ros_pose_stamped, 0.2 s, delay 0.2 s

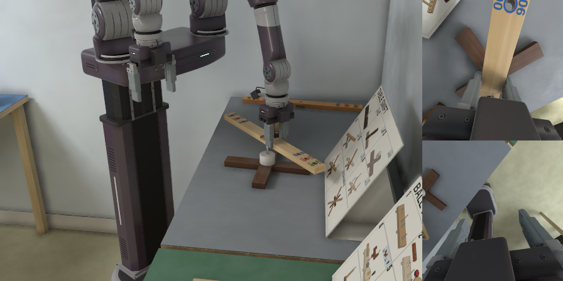R 291 -252 337, 0 0 -100, -10 -99 0, 94. L 409 106 103, 1 0 -100, -30 -95 0, 40. Base. Camera 1244 -1006 739, -65 64 -41, 72 70 -4
right_pose: {position: {x: 0.2911, y: -0.2524, z: 0.3365}, orientation: {x: 0.999, y: -0.052, z: 0.002, w: 0.000}}
right_gripper: {position: 0.0940}
left_pose: {position: {x: 0.4090, y: 0.1058, z: 0.1032}, orientation: {x: -0.988, y: 0.152, z: -0.003, w: 0.002}}
left_gripper: {position: 0.0398}
base: {forward: 0.0000, left: 0.0000, turn_left: 0.000}

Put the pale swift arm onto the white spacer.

right_pose: {position: {x: 0.2911, y: -0.2526, z: 0.3364}, orientation: {x: 0.999, y: -0.052, z: 0.002, w: 0.000}}
left_pose: {position: {x: 0.4118, y: 0.0943, z: 0.0969}, orientation: {x: -0.988, y: 0.153, z: -0.002, w: 0.001}}
left_gripper: {position: 0.0295}
